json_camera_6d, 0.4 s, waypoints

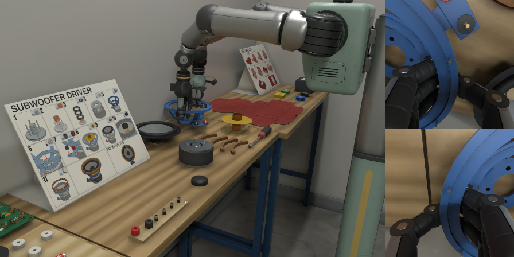R 20 -113 1755, -3 94 33, -41 29 -86, 0, tips 0 -7 143, 23 1 144, 0 6 145, -23 2 144. L -43 -58 1580, -3 95 31, -22 29 -93, 0, tips 0 6 142, 23 -3 143, 0 -6 146, -23 -5 144. Base. Camera 1380, 3 -95 -32
{"right": {"position": [0.020, -0.113, 1.755], "rotation": [0.909, 0.159, -0.384, -0.415, 0.288, -0.863], "gripper": 0.000, "thumb": [0.000, -0.007, 0.143], "index": [0.023, 0.001, 0.144], "middle": [0.000, 0.006, 0.145], "ring": [-0.023, 0.002, 0.144]}, "left": {"position": [-0.043, -0.058, 1.580], "rotation": [0.974, 0.099, -0.204, -0.224, 0.294, -0.929], "gripper": 0.000, "thumb": [0.000, 0.006, 0.142], "index": [0.023, -0.003, 0.143], "middle": [0.000, -0.006, 0.146], "ring": [-0.023, -0.005, 0.144]}, "base": [0.000, 0.000, 0.000]}

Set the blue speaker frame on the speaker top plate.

{"right": {"position": [0.022, -0.162, 1.735], "rotation": [0.910, 0.160, -0.382, -0.413, 0.287, -0.864], "gripper": 0.000, "thumb": [0.000, 0.008, 0.135], "index": [0.023, -0.002, 0.143], "middle": [0.000, -0.003, 0.141], "ring": [-0.023, -0.003, 0.143]}, "left": {"position": [-0.040, -0.108, 1.565], "rotation": [0.974, 0.101, -0.205, -0.226, 0.297, -0.928], "gripper": 0.000, "thumb": [0.000, -0.008, 0.135], "index": [0.023, -0.001, 0.143], "middle": [0.000, 0.004, 0.142], "ring": [-0.023, -0.002, 0.142]}, "base": [0.000, 0.000, 0.000]}
